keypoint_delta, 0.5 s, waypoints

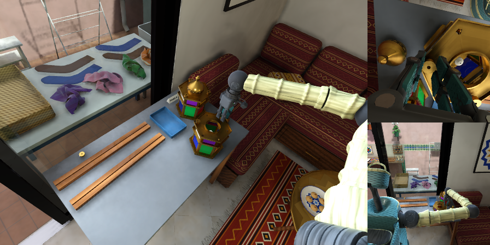R 308 755 687, 0 100 0, -75 0 -66, 23. Base. Camera 948, 10 77 63, 99 -13 0

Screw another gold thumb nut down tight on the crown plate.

R499500500505499461496500541 B500500500
